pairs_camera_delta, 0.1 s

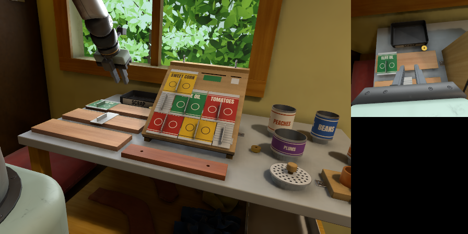R -196 -135 867, 12 62 78, 95 16 -27, 26. Base. Camera 326, 6 -94 -34

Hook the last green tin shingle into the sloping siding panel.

position x=-43 y=+7 z=+31 rotation rx=-3.9 ry=-0.8 rz=+1.4 | base forward=+0 left=+0 turn_left=+0.0
